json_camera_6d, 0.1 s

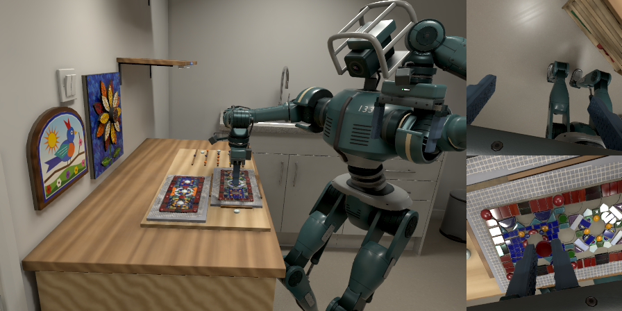R 8 83 1039, -6 96 29, -2 -29 96, 18. L 364 -35 666, -5 95 29, -55 -27 79, 110. Base. Camera 449, 5 -95 -29
{"right": {"position": [0.008, 0.083, 1.039], "rotation": [-0.998, -0.051, -0.040, -0.024, -0.290, 0.957], "gripper": 0.018}, "left": {"position": [0.364, -0.035, 0.666], "rotation": [-0.835, 0.118, -0.537, -0.548, -0.274, 0.791], "gripper": 0.110}, "base": [0.000, 0.000, 0.000]}

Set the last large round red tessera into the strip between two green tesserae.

{"right": {"position": [0.012, 0.078, 1.064], "rotation": [-0.998, -0.046, -0.039, -0.024, -0.295, 0.955], "gripper": 0.000}, "left": {"position": [0.364, -0.035, 0.666], "rotation": [-0.835, 0.118, -0.537, -0.548, -0.273, 0.791], "gripper": 0.110}, "base": [0.000, 0.000, 0.000]}
